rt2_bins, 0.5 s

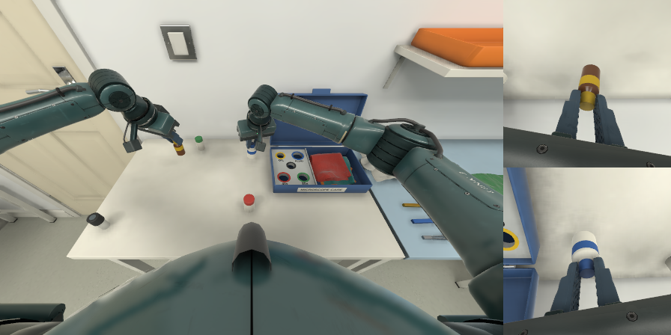R 580 -2 94, 34 13 -93, -31 95 2, 18. L 526 238 158, 40 -16 -90, 35 94 0, 18. Base. Head 0 48. Camera 108 0 492, 67 0 -74, 0 -100 0

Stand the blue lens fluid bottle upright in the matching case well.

0 129 94 149 128 128 128 219 128 128 128 128 128 128 219 128 128 128 128 128
